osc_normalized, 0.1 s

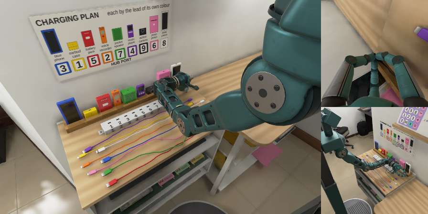R 596 -292 48, 35 -74 -58, 30 67 -68, 3, tips 0 -7 149, 10 6 152, -9 5 150. Base. Camera 10 283 592, 61 -42 -67, -55 -83 1

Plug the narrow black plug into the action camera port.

[0.021, 0.009, 0.001, 0.005, -0.099, -0.018, 1.00, 0.000, 0.000, 0.000, 0.000, 0.000, 0.000, 0.000, 0.000, 0.000, 0.000, 0.000, 0.000]
